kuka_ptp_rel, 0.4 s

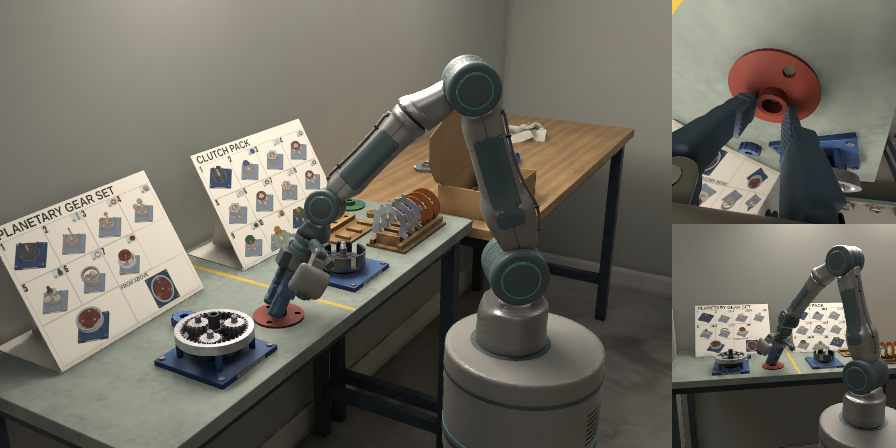R joints -31 10 126 20 18 -31, 454 283 25, 33 32 -89, -70 72 0, 35. Torso joints 19. Base. Camera -450 1593 838, 46 -81 -36, -87 -49 -2

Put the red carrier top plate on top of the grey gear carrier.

PTP_REL {A1 -0.15, A2 -0.94, A3 -0.63, A4 -2.24, A5 1.42, A6 2.83}
GRIP(0.0)
